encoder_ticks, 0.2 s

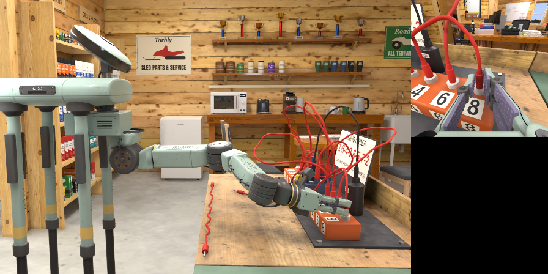R joints 7 94 98 71 -22 -90 84, 919 -365 100, 94 23 -26, 24 -97 0, 17. Torso joints 557. Base. Camera 563 -1468 432, -3 99 -12, 100 3 0
2129,3120,3159,2858,1801,1024,3001,17,557,0,0,2048

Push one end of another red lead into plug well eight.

2129,3119,3159,2858,1801,1025,3001,30,557,0,0,2048
